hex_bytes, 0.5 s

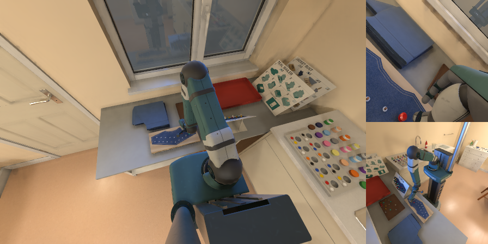R -5 856 442, 0 100 0, -35 0 94, 9, tips 15 29 125, 15 64 126, 6 43 71. Base. Camera 933, 0 86 51, 100 0 0

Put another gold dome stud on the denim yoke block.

4BACA17EA8048039BEE6E8008008008008008008057FD81F800800800
